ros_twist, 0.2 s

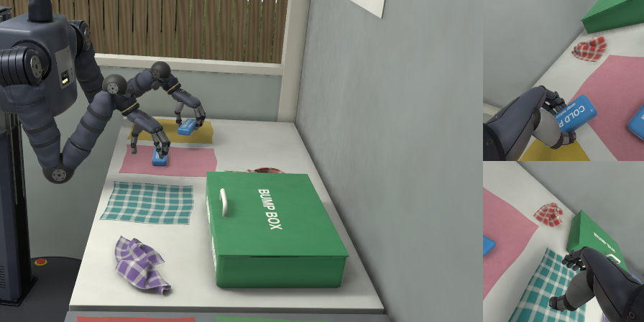R 415 -120 126, -1 -7 -100, 100 2 -1, 71, tips 15 4 124, 21 90 126, 4 90 125, -13 90 121, -27 90 109. L 484 259 83, 10 -2 -99, -98 17 -10, 45, tips 15 -12 124, 20 -72 125, 4 -72 125, -13 -72 122, -28 -68 110. Base. Camera 768 -1774 832, -4 92 -39, 99 7 8

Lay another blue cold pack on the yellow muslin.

right_twist: {linear: {x: 0.000, y: 0.000, z: 0.000}, angular: {x: 0.00, y: 0.00, z: 0.00}}
right_gripper: {position: 0.071}
right_thumb: {thumb_x: 0.000, thumb_y: 0.000, thumb_z: 0.000}
right_index: {index_x: 0.000, index_y: 0.000, index_z: 0.000}
right_middle: {middle_x: 0.000, middle_y: 0.000, middle_z: 0.000}
right_ring: {ring_x: 0.000, ring_y: 0.000, ring_z: 0.000}
right_little: {little_x: 0.000, little_y: 0.000, little_z: 0.000}
left_twist: {linear: {x: 0.000, y: 0.003, z: 0.001}, angular: {x: 0.00, y: 0.00, z: 0.02}}
left_gripper: {position: 0.030}
left_thumb: {thumb_x: 0.000, thumb_y: 0.000, thumb_z: 0.000}
left_index: {index_x: 0.000, index_y: 0.000, index_z: 0.000}
left_middle: {middle_x: 0.000, middle_y: 0.000, middle_z: 0.000}
left_ring: {ring_x: 0.000, ring_y: 0.000, ring_z: 0.000}
left_little: {little_x: 0.000, little_y: 0.000, little_z: 0.000}
cmd_vel: {linear: {x: 0.000, y: 0.000}, angular: {z: 0.53}}
